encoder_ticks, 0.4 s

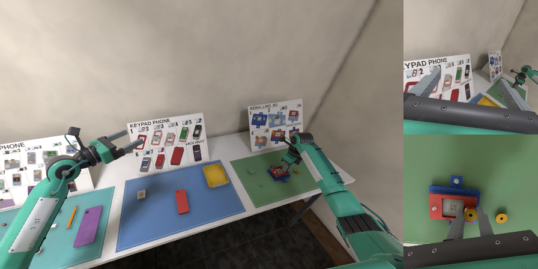R joints 26 41 -7 76 40 -101 150, 590 -554 866, 0 -1 -100, 43 -90 1, 24. L joints 17 38 -9 121 -105 41 -12, 604 195 1167, 68 -73 -7, -72 -68 14, 110. Torso joints 723. Base. Camera 141 -14 1525, 77 -11 -63, -14 -99 0
2349,2516,1968,2911,2504,898,3760,24,2242,2485,1948,3430,848,2515,1906,110,723,0,0,2048

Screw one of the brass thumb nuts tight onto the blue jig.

2351,2515,1968,2908,2503,898,3763,20,2243,2484,1948,3429,849,2515,1905,110,722,0,0,2048
